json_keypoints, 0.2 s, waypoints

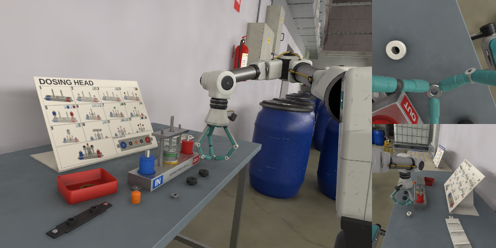R 438 -200 7, 0 0 -100, -60 80 0, 15, tips 0 -14 166, 12 7 167, -12 7 167. Base. Camera 113 584 308, 48 -85 -19, -86 -51 9
{"arm": {"points": [437.7, -200.6, 126.7, 448.6, -214.3, 6.6, 427.3, -186.1, 6.7], "thumb": [0.0, -13.8, 166.0], "index": [12.3, 6.9, 166.9], "middle": [-12.4, 7.1, 167.0]}, "base": [0.0, 0.0, 0.000]}

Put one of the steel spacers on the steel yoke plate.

{"arm": {"points": [451.9, -185.1, 203.8, 458.2, -193.5, 83.9, 446.0, -177.0, 83.8], "thumb": [0.0, -10.9, 164.8], "index": [7.1, 4.5, 164.6], "middle": [-7.2, 4.6, 164.8]}, "base": [0.1, -0.1, 0.000]}
